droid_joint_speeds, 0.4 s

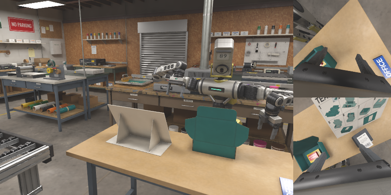R joints 120 58 -83 130 -78 98 -107, 355 -200 326, 37 0 -93, 0 -100 0, 103. L joints 96 94 -90 123 -76 100 -6, 273 372 173, -17 -12 -98, 59 78 -20, 90. Torso joints 398. Base. Camera 1544 566 638, -74 -63 -23, -65 76 0

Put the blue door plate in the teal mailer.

[0.00, 0.00, 0.00, 0.00, 0.00, 0.00, 0.00, 0.06, -0.17, -0.29, -0.04, -0.86, -0.22, -0.17, 0.19, 0.18, 0.000, 0.000, 0.000, 0.000]
